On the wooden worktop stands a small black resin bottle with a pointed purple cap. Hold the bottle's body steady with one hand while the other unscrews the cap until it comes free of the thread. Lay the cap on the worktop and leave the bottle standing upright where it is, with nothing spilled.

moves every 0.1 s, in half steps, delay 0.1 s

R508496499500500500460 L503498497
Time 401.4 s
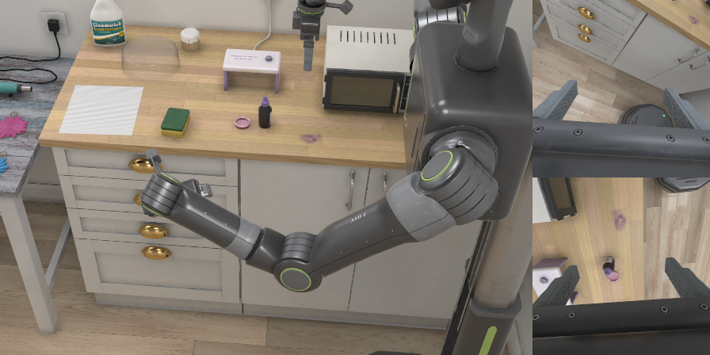C544 R531773653500600500492500400110e597688666 L459786532508575566595474519110e521770476

R506506504503490503460
R500524513508476510460
R496544523513458517500
R490562529521442522463
R482568528528434524500
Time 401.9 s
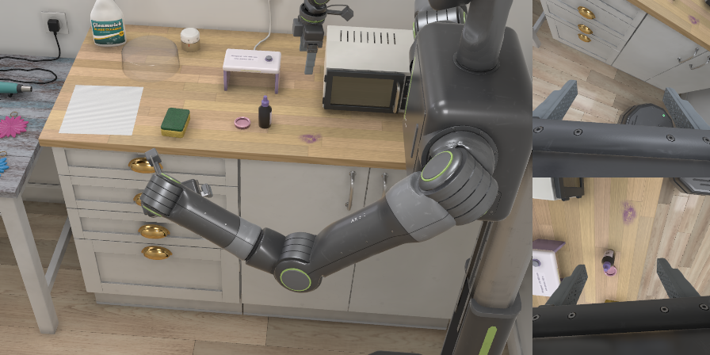C544 R529781657491599506516507402082e600697667 L459786532508575566595474519110e522770476

R481566524532434524500
R479560518538436522500
R477554513544440520500
R476548509547444517500
R479542508552448515500
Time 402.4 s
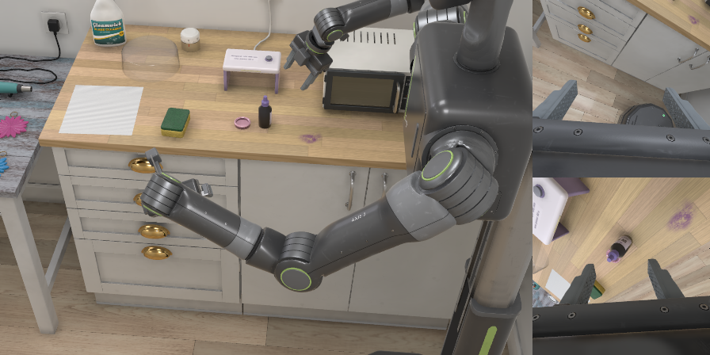C544 R523799663462589525563544436066e613729664 L459785532508575566595474519110e521770476

R482536504557454511500
R485530501560458506500
R487524499563462503500
R492520496567468497500
R495518493569474492500
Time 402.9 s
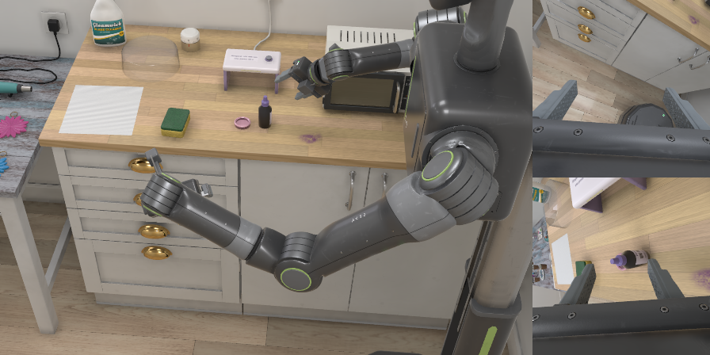C544 R518808664443566548575566498066e622759647 L459785532508575566595474519110e521770476

R498516488569478485500
R498516484571480478500
R497520480571484474500
R490534478568486471500
R479550478564486466500
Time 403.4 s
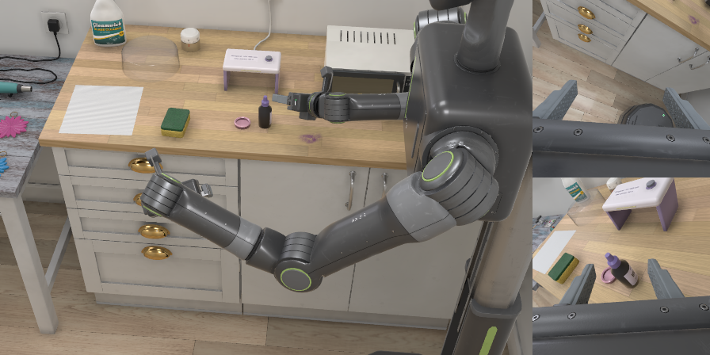C544 R517815660441538572581534548066e622782619 L459785532508575566595474519110e521770476

R474558486551488471500
R474556499529492481500
R483542511512496491500
R492524514503498497500
R499510509
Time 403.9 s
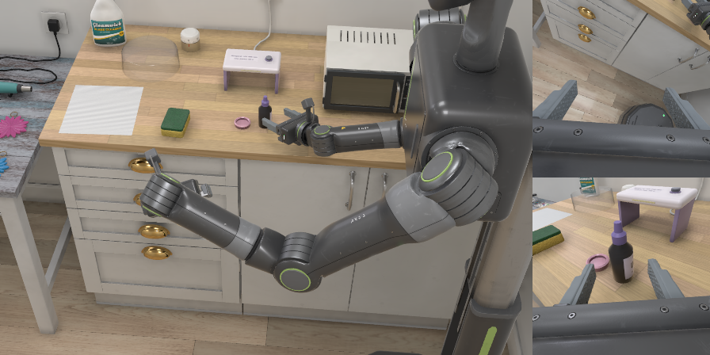C544 R510829660442526577580500560066e611791605 L459786532508575566595474519110e521770477

hold
hold
hold
hold
hold
hold
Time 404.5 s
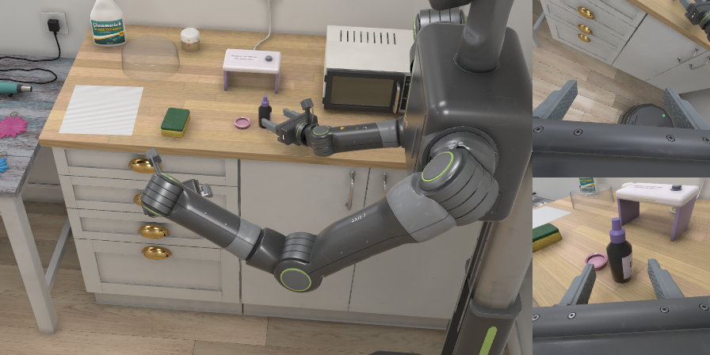C544 R510830661441526577580500561066e610791606 L459786532508575566595474519110e521770477

R503496497
hold
hold
R500498500
R488508515
R475516531
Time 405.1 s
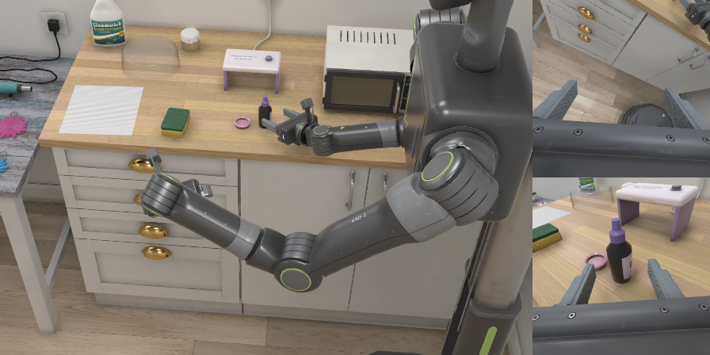C544 R510830661442526577580500561066e610791606 L459785532508575566595474519110e521770477

R469520537
R471518536500502500466
R479512525
R488506513
R496500506
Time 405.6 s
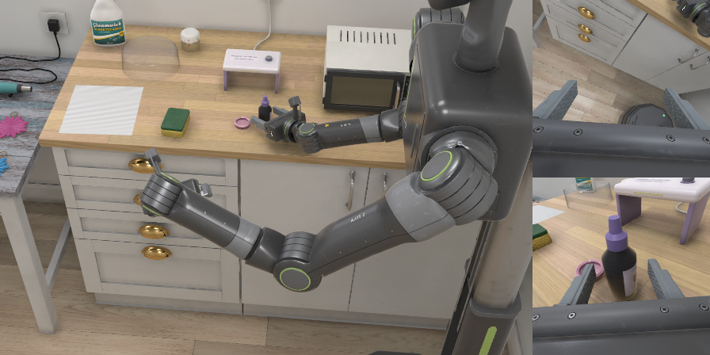C544 R502835670442526577580500560066e599790612 L459786532508575566595474519110e521770477

hold
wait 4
R501498497500500500493
R501498497500500500504
hold
hold
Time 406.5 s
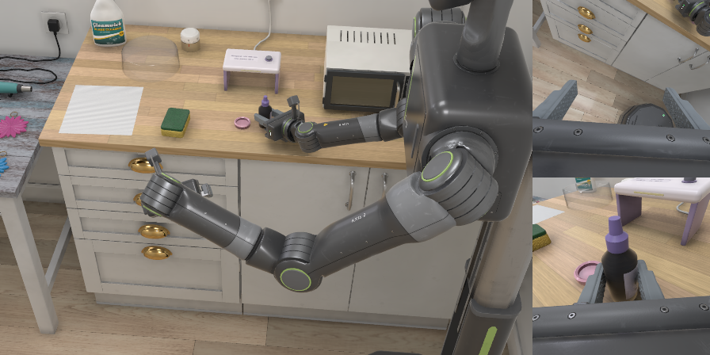C544 R502835671442526577580500560037e598790612 L459785532508575566595474519110e521770477

R503484497
R503468497
R502452499
R501444497
R501460497
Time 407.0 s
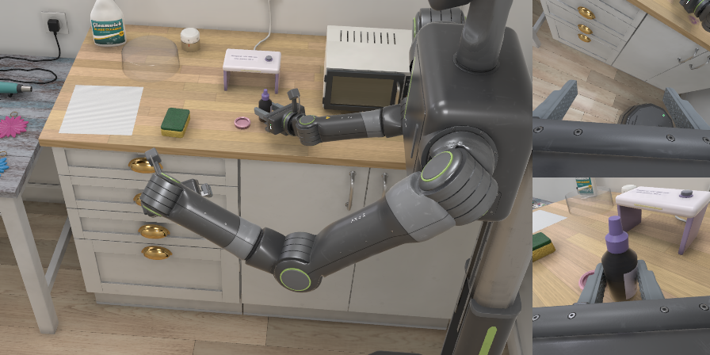C544 R502826671442526577580500560037e602789614 L459785532508575566595474519110e521770477

hold
hold
hold
R496496484501492502500 L501500497500512511460
R488494468501484502500 L502502499498526524460
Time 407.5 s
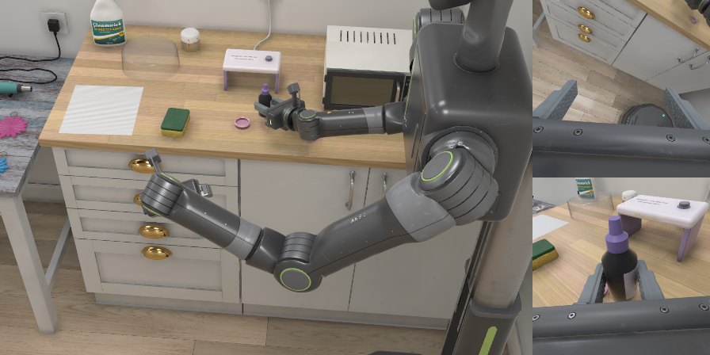C544 R501825670440526576579500562037e603789615 L459786532508575566596477515110e521770477

R478494446501472504500 L503504501497544537460
R471494427501462504500 L502508499495558551500
R469496416501456504500 L500510500495570557500
R467496410503454503500 L501510502494576560460
R466496408503452501500 L501510502494578558460
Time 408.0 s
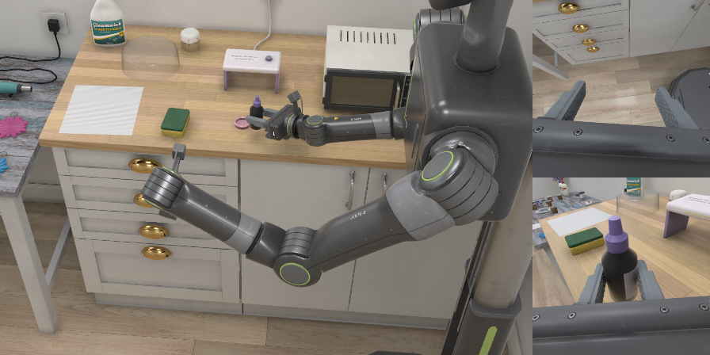C544 R493824650417523552553501585037e608790610 L459788533506581559589522460075e521769480

R467496405501452502500 L500510500493580556472
R469496405501452502500 L501510502492584554500
R471498404502452499500 L501510502492584554500
R471500404502452499500 L500510500493584551500
R471502404502454499500 L500510500492586548500
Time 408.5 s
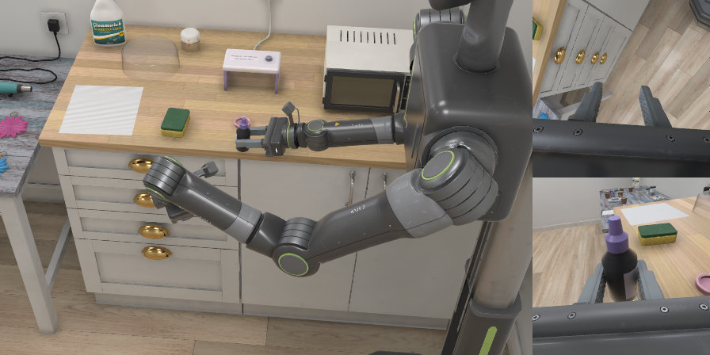C544 R484824625403522511511500599037e607791607 L458792534505587548516547413047e521767485

R472502406502456499500 L498510501491588546500
R472502406502456499500 L500510500492588543500
R472504406501458497500 L501510502492590541500
R472502406499460498500 L501510502491592540500
R474502407499464498500 L500508500490592538500
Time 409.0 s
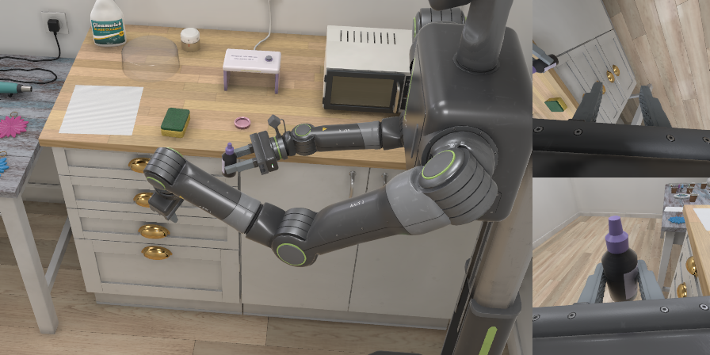C544 R477825602406523477475498597037e600792605 L457795535505592538437532430047e521765489

R475502409502466499500 L500510500491592533500
R475502409502468499500 L501510502490592531500
R474504412499470498500 L500510500490594531500
R474504412499472498500 L501510502491596527500
R475502413501476497500 L501512502490594525500
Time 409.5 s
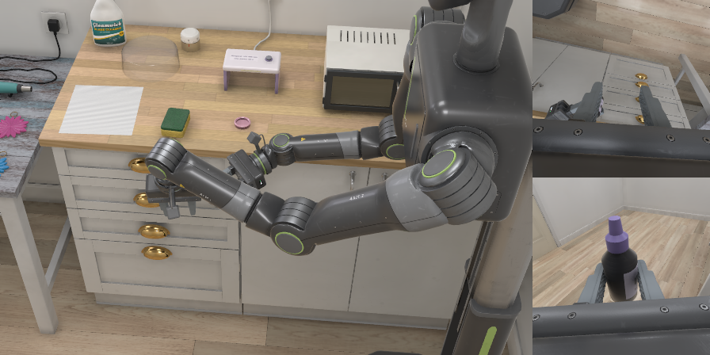C544 R468827575419524447445499584037e583794596 L456798536504597524401501515047e520762494

R473502416501480497500 L500512500489594523500
R473500416499484498500 L500510500491596521500
R473500414500488500500 L501510502489598517500
R472500417500492500500 L501512502488598515500
R470500419 L499514503488596513500
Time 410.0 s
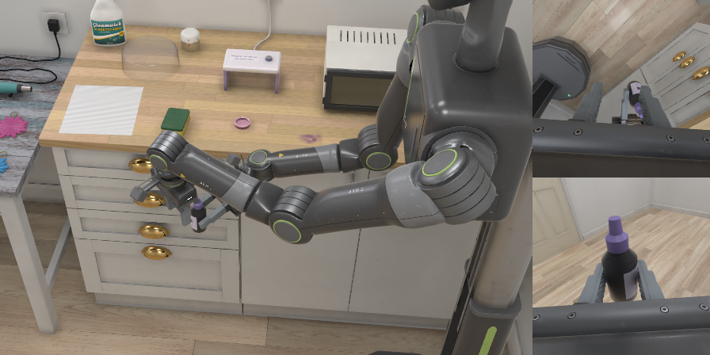C544 R460828555427525437435499576037e573793587 L456802536503599512445492583047e520760498

R469500422 L499514503489594510500
R473500433502504499500 L501512502490582508500
R479500450502506499500 L501510502491564505500
R488498466 L503506501495542504500
R495498481500502500500 L503504501496526501500
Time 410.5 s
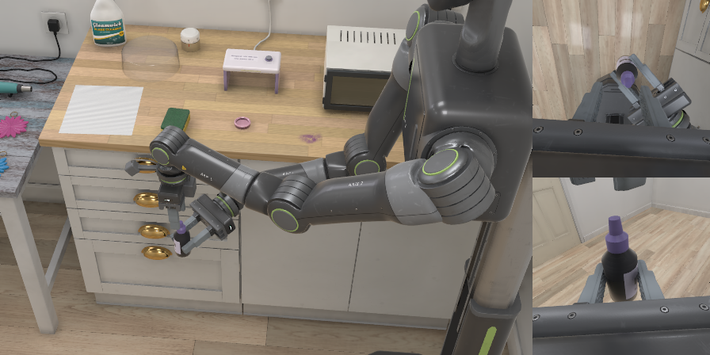C544 R452829537426526438436500577037e564791575 L455806538500600501516499599047e520756502

R498498490 L504502500498512501500
hold
hold
hold
hold
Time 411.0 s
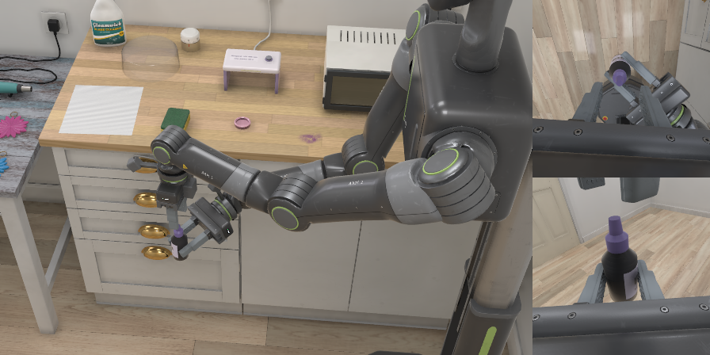C544 R452829536426526439436500577037e562790573 L455806538500600500524500597047e520756503

hold
L506498493
hold
L505496496
L504496499
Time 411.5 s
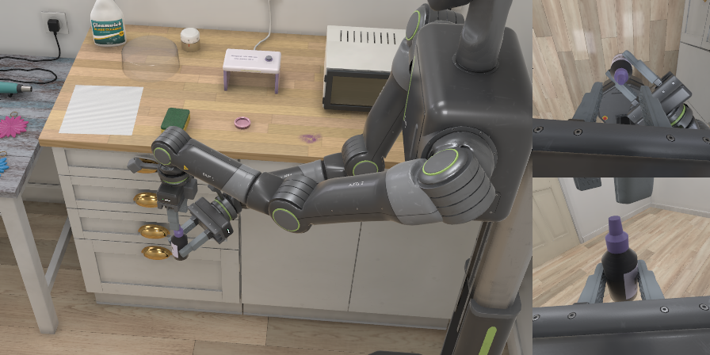C544 R452829536426526439436500577037e562790573 L455806538500600500524500597047e520757503

hold
hold
L501512497
L499530498
L499540498
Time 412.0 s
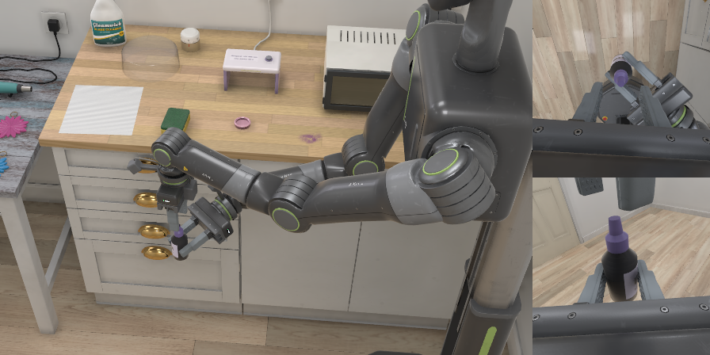C544 R452829536426526439436500577037e562790573 L455808538500600500524500597047e520756503

L501542497500500500487
L503534497
L504520499
L504508499
hold
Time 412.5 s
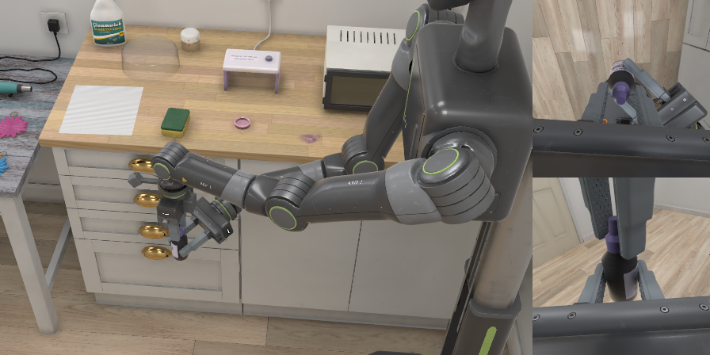C544 R452829536426526439436500577037e562790573 L454817538500600500524500597034e519755502

hold
L506498498500500500467
hold
hold
hold
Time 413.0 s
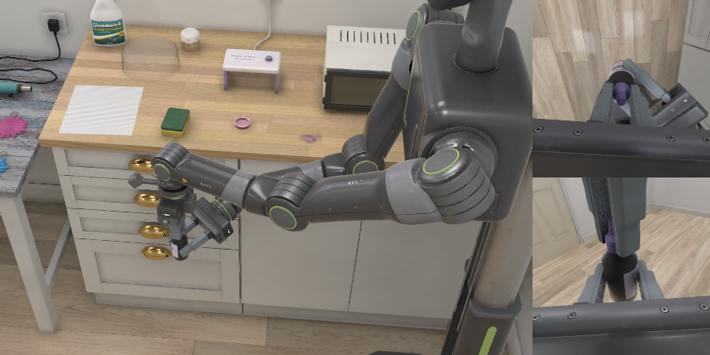C544 R452829536426526439436500577037e562790573 L454818538500600500524500597021e519755502

hold
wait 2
L503496497501454502500
L503496497501410502500
R504498499500502500500 L504496499502392499500
R504498499 L506496498500390500500
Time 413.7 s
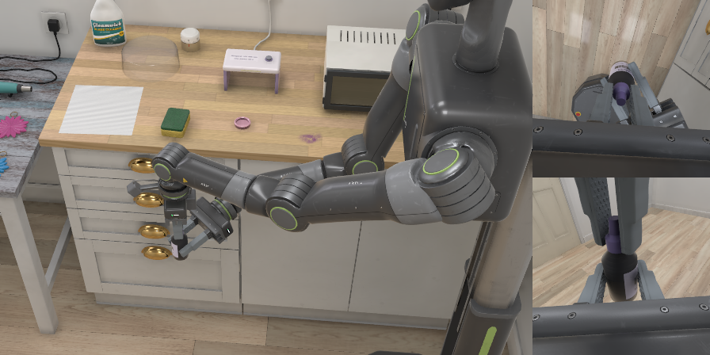C544 R452829536426526438436500577037e562790573 L454818538500600500481500598021e519755502

L505496496500392500500
L503496497500392500500
L503496497500390500500
L503496497501390502500
L504496499500392500500
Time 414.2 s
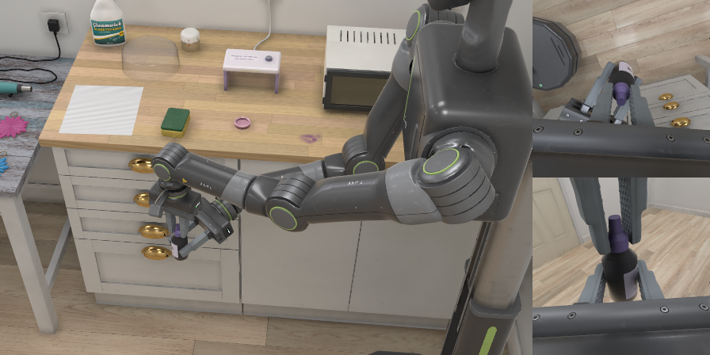C544 R452829536425526439437500577037e562790573 L454817538500600500406500533021e519755502

L506496498500392500500
L504496499500392500500
L506496498500392500500
L503496497500392500500
L503496497500392500500
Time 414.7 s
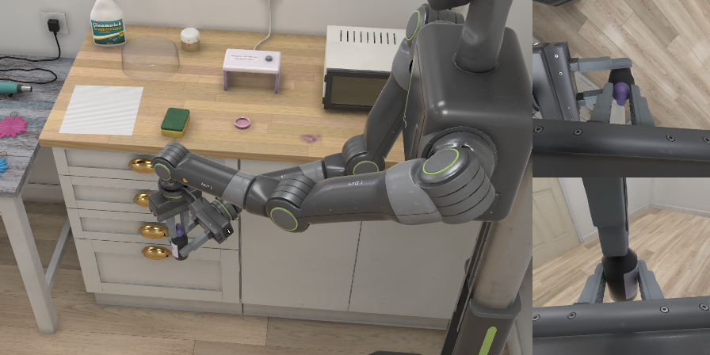C544 R452829536425526439437500577037e562790573 L454817538500600500423500437021e519756502

L503496497500390500500
L506496498500390500500
L506496498500392500500
L506496498500392500500
L504496499500392500500
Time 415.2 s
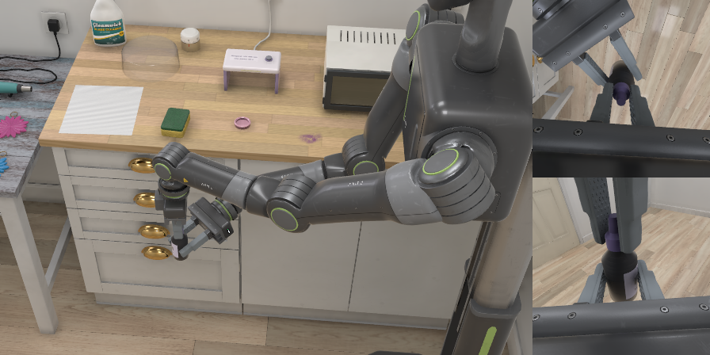C544 R452829536425526439437500577037e562790573 L454817538500600500515500401021e519756502

L504496499500392500500
L503496497500390500500
L503496497502392499500
L503496497502392499500
L506494498500392500500
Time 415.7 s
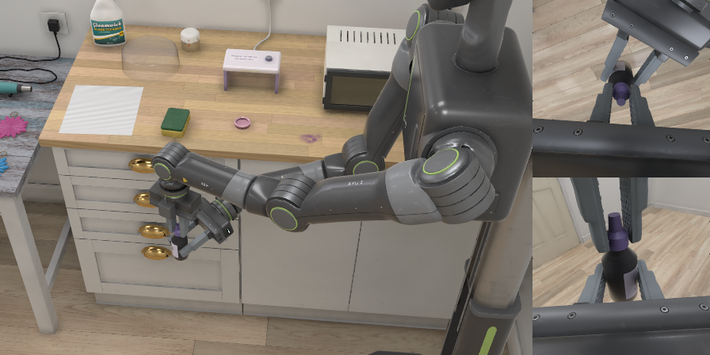C544 R452829536425526439437500577037e562790573 L454817538500600500592500462021e519756502

L506494498500392500500
L506496498500390500500
L504496499500390500500
L503496497500400500513
L503496497502438499500
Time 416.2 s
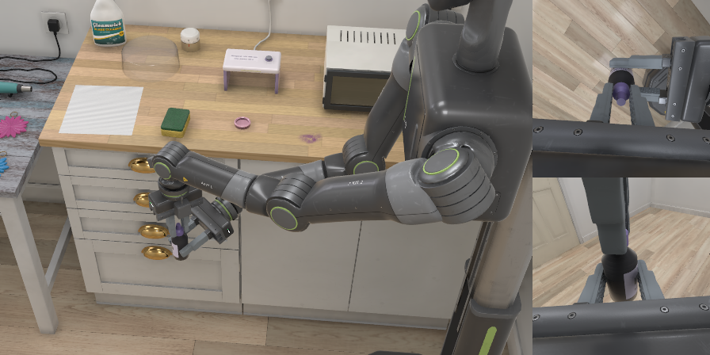C544 R452829536425526439437500577037e562790573 L454817538500600500581500559021e519755502

L503496497502478499500
hold
hold
hold
L506498498500508500500
L506498498501546502500
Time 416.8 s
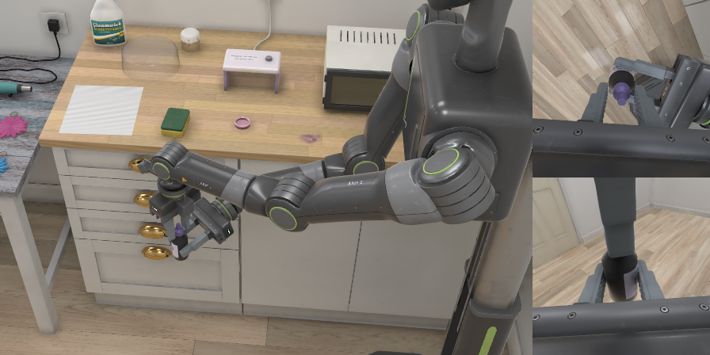C544 R452829536425526439437500577037e562790573 L454817538500600500569499572034e519755502

L506498498501586502500
L506498498500606500500
L504498499498602501500
L503498497500564500500
hold
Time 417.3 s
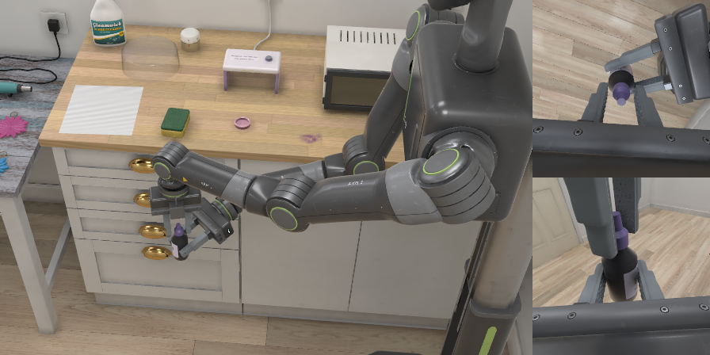C544 R452829536425526439437500577037e562790573 L454817538500600500600500509034e519755502

hold
L506496498500500500467
hold
hold
hold
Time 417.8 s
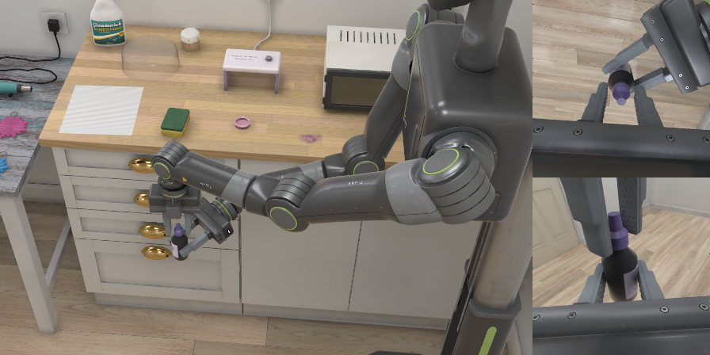C544 R452829536425526439437500577037e562790573 L454817538500600500600500498034e519755502

hold
hold
L503498497501492502500
L503496497501454502500
L503494497500412500500
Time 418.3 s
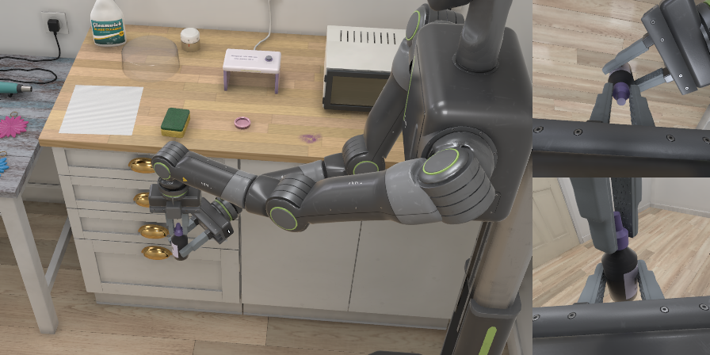C544 R452829536425526439437500577037e562790573 L454817538500600500600500501021e519756502

L503492497500394500500
L504492499500400500500
L504494499500438500500
L506496498500478500500
hold
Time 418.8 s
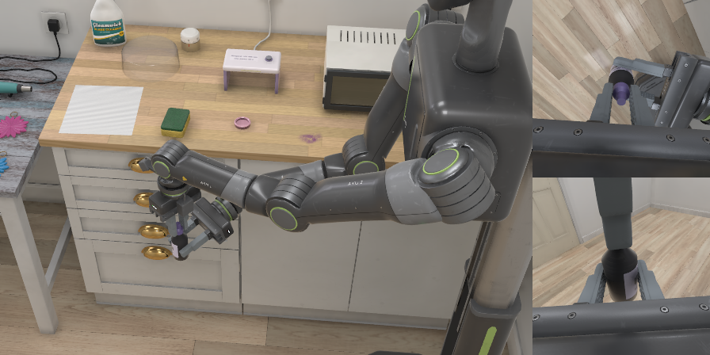C544 R452829536425526439437500577037e562790573 L454816538500600500570500572021e519755502

hold
L503502497
L503504497500500500525
L503502497
hold
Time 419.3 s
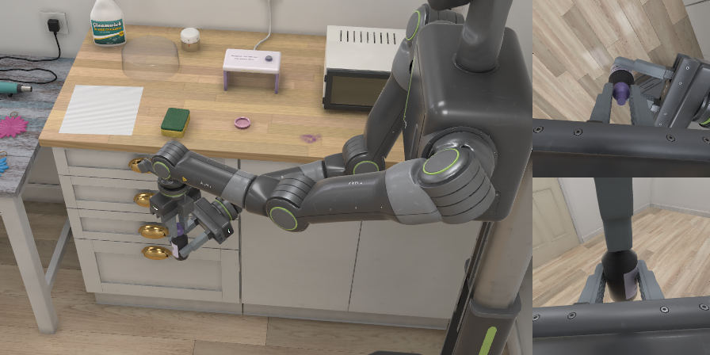C544 R452829536425526439437500577037e562790573 L454816538500600500568500573021e519755502

hold
hold
hold
L506494498
L506472498
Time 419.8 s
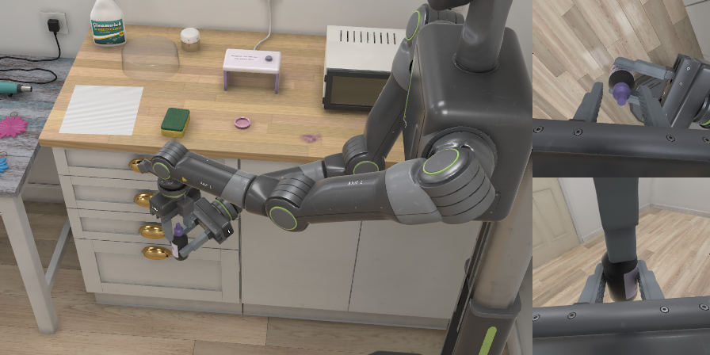C544 R452829536425526439437500577037e562790573 L454816538500600500568500573046e519755502

R503496501 L506448498
R509496514 L506430498
R517496534500498500500 L504424499
R528498558 L504438499
R536498581500502500500 L504462499
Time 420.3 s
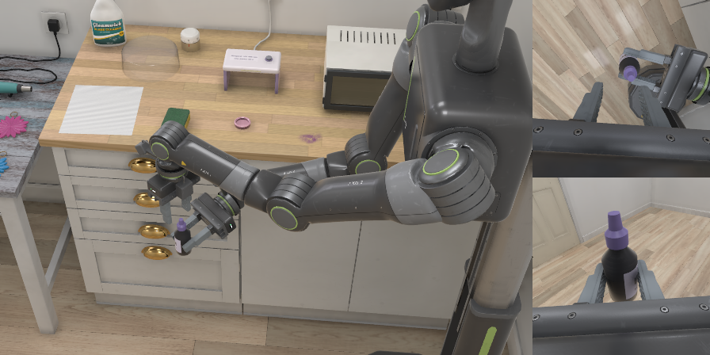C544 R454828541426526438436500577037e564791575 L454801538500600500568500573046e519755503

R541498594500506500500 L504482499
R541500600499512503500
R542502602501518502500
R544502601500522500500
R542500602500526500500
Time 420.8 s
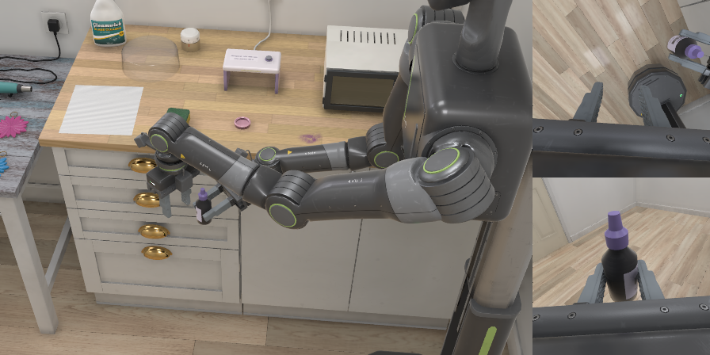C544 R465829568420526447445500583037e578794589 L454798538500600500568500573046e518754503

R542500602501530502500
R542500604501536502500
R543500606501538502500 L503498497
R541496606501542502500
R542494608500546500500
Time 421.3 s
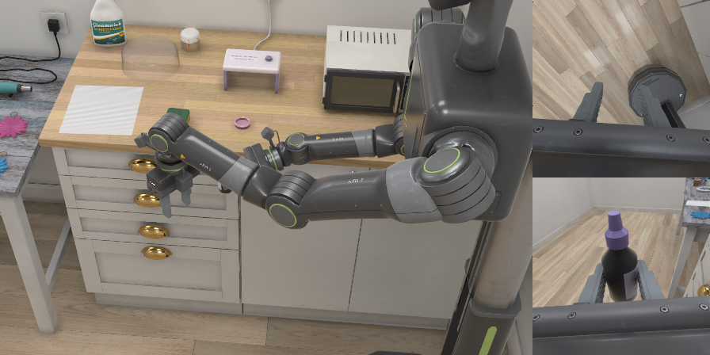C544 R477830600406526478477499597037e599793601 L454798538500600500568500573046e518754503

R543494610500548500500
R543492610499550503500
R543488610501552502500
R543486610500554500500
R541486613500556500500
